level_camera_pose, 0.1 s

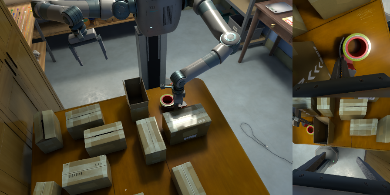R -315 729 883, 13 99 2, -97 13 -19, 128. L 136 1052 782, 0 100 0, -3 0 100, 3. Base. Camera 1085, -3 77 64, 100 4 0
R421682471513599502403513481128 L534763446500600500497500600003 B500500500

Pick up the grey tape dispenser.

R424686470519598504403519484128 L534763446500600500497500600000
